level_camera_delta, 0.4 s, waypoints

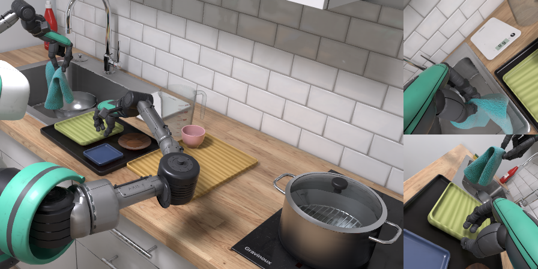R -246 731 1311, -19 96 21, -68 -28 68, 14, tips 15 32 125, 24 62 126, 7 61 125, -10 40 66, -22 39 60. L -408 597 1467, 0 100 0, -74 -1 -67, 2, tips 9 -34 124, 23 -49 125, 5 -54 125, -10 -43 56, -22 -42 51. Base. Camera 779, 4 48 88, 100 -8 0

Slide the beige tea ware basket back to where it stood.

R557488477494526498486t500510500i500490500m500491500r500500500l500500499 L500499500500500500498t508476492i497509496m500512494r500500500l500500501 B500500500
